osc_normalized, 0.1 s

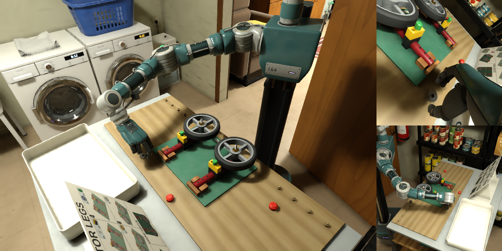R 582 -372 46, 0 0 -100, 17 98 0, 48, tips 15 15 125, 24 78 125, 6 78 125, -10 40 66, -21 39 60. Base. Camera 1060 118 703, -67 -39 -64, -47 88 -5

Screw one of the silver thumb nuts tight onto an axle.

[0.005, 0.002, -0.035, 0.000, 0.000, 0.000, 0.20, 0.000, 0.000, 0.000, 0.000, 0.000, 0.000, 0.000, 0.000, 0.000, 0.000, 0.000, 0.000, 0.000, 0.000, 0.000, 0.000, 0.000, 0.000]
